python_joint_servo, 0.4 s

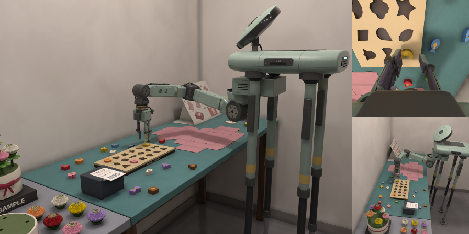R joints 18 99 -82 100 100 -96 -7, 652 271 871, 0 0 -100, 100 1 0, 42. Torso joints 590. Base. Camera -411 1501 1331, 56 -80 -22, -82 -56 -2
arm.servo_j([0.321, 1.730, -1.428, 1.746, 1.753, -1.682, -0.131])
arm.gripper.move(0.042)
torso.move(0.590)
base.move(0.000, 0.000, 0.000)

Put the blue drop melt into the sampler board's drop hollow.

arm.servo_j([0.140, 1.732, -1.467, 1.302, 1.703, -1.715, -0.515])
arm.gripper.move(0.040)
